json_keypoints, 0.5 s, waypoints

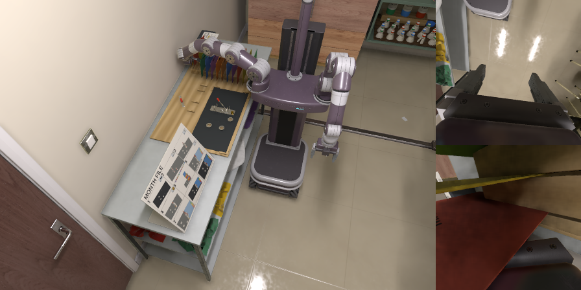R -241 -722 44, -66 -5 -75, 75 6 -66, 0. L 402 228 114, 0 0 -100, 0 100 0, 94. Base. Camera 1373 61 1482, -54 -22 -81, -29 95 -6
{"right": {"points": [-161.7, -716.8, 133.7, -248.5, -722.8, 50.5, -233.6, -721.7, 37.2]}, "left": {"points": [402.0, 227.8, 233.9, 401.9, 285.0, 114.0, 401.9, 171.0, 113.8]}, "base": [0.0, 0.0, 0.000]}

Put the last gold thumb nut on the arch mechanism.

{"right": {"points": [-168.7, -716.9, 119.9, -256.4, -723.4, 37.6, -241.6, -722.2, 24.2]}, "left": {"points": [402.2, 227.8, 233.8, 402.1, 285.1, 114.0, 402.1, 171.1, 113.7]}, "base": [0.2, 0.1, 0.000]}
